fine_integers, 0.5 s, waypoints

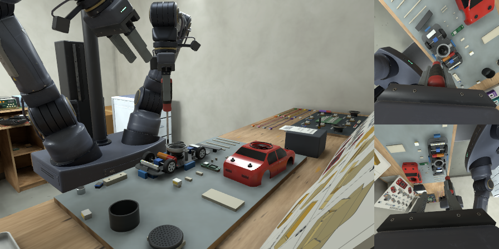R 425 -136 323, 1 67 -74, -100 1 0, 48. L 367 8 215, 0 0 -100, 72 -69 0, 29. Base. Camera 882 -495 298, -64 74 -23, 76 65 -1
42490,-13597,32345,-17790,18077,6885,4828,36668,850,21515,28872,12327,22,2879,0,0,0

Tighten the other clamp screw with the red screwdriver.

42491,-13614,32341,-17772,18058,6900,4828,36772,893,21249,31354,-1740,33,0,1,7,3
